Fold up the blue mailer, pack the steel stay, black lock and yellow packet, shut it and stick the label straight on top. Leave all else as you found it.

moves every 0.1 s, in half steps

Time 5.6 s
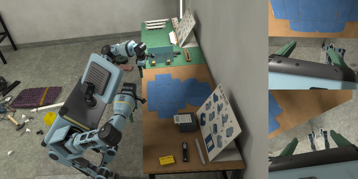C538 R465776533500600500478500402110e438738463 L485776647499600500478500403110e420742683

hold
B500501500
B500504501
B501507502
B502511504
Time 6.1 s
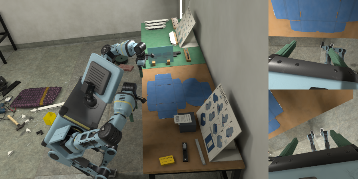C538 R465776535500600500478500402110e439738465 L485776649499600500478500402110e420742684

B502514505
B502518506
B503521507
B503524508
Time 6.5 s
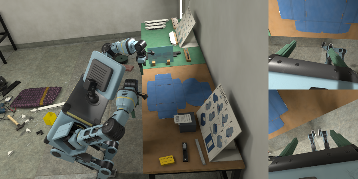C538 R468776544500600500480500402110e443738473 L486776658499600500480500402110e420742692

B504527508
B504530509
B504531510
B504533511
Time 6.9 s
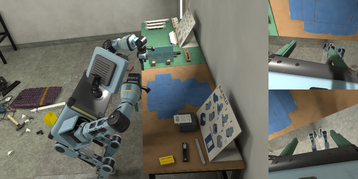C538 R473776558500600500483500401110e450738487 L488776674499600500482500402110e421742706

B505535511
B505537512
B505539512
B505539513
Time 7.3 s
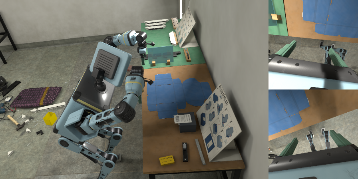C538 R478776577500600500486500401110e458738505 L489776693499600500486500401110e421742723

B505539513
B505539513
B505538512
B504538512
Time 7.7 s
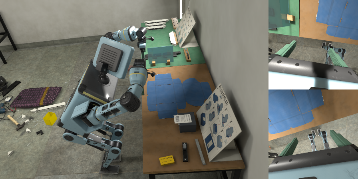C538 R483776598500600500490500400110e465738525 L489776714499600500490500401110e420742741

B504537512
B505537512
B505535511
B504533510
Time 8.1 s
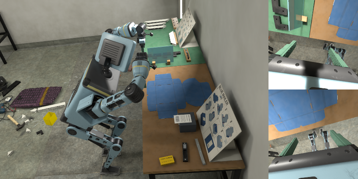C538 R487776618500600500494500400110e472738544 L489776734499600500493500400110e419742758

B504530510
B504528509
B503525508
B503522507
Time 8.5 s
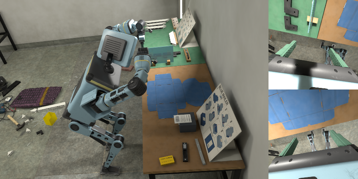C538 R489776633500600500496500400110e476738559 L488776749499600500496500400110e418742771

B503519506
B502516505
B501513504
B501509503
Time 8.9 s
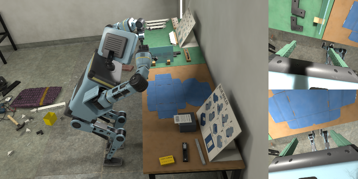C538 R490776641500600500498500400110e478738567 L487776758499600500498500400110e417742779

B501506502
hold
hold
hold
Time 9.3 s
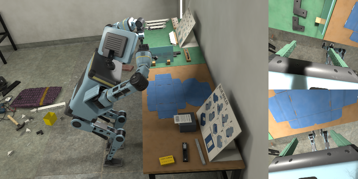C538 R491776643500600500498500400110e479738569 L487776759499600500498500400110e417742781

hold
L500502503
L500504506497498500500
L500506508493496499500
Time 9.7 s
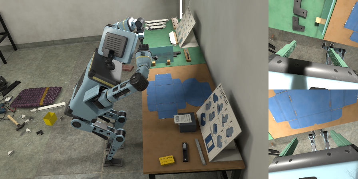C538 R491776643500600500498500400110e479738569 L487776760499600499498499400110e416743781

L501510511491496498500
L499516516491494498500e491522510
L500520518489492498500e488526511
L502524518483492498500e491536513
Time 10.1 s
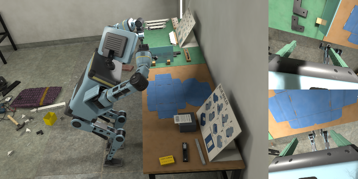C538 R491776643500600500498500400110e479738569 L487780763501600492503492400110e415748783

L505530518481492497500e492542515
L508536518480492498500e497552516
L511542515477492498500e502560515
L515548511477492498500e502560513
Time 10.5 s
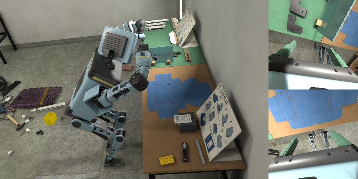C538 R491776643500600500498500400110e479738569 L489787767504597476509476403110e414759787

L519550503476494497500e508560510
L525554493474496498500e517570508
L533558484473498500500
L541560472473500500500e538570500
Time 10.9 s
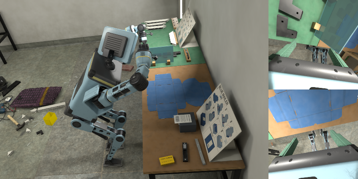C538 R490775643500600500498500400110e479738569 L494799765506591458511458410110e418774788

L546562461475502501500e545570492
L554556446476506500500e556566486
L574566424479504502500e571568478
L586566408483504506500e581560470
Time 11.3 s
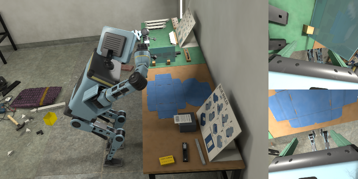C538 R489775644501600499499499400110e479738570 L499806759503581441502441419106e426785787

L509502502506496503500e493496502 B500500499
L502496510516486509500 B501500500
B500500501
L503496508518478510500
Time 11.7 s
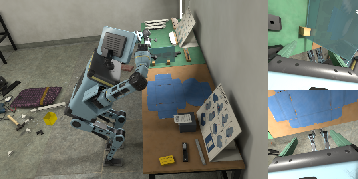C538 R489775644501600499499499400110e479738569 L500807757501576435492435424108e427786786

hold
L496494502
L481490497
L473472494509502502497
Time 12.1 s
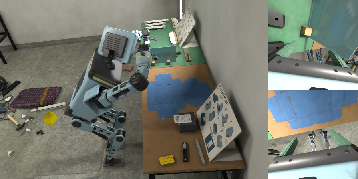C538 R491776643500600500499500400110e479738569 L499806758503580440500440420110e423782787

L474446490517520496500
L488426486518530486488
L506414484516526474500e541502491
L518408484512518465486e531486493
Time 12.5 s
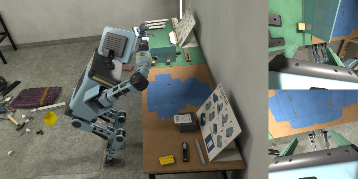C538 R491776644500600500499500400110e479738570 L497791755503586450481451415095e428782786

L525404482508514461500e531478493
L533414473509510463483e532478491
L543432461515506468500e549476485
L551462446523502480487e557476479
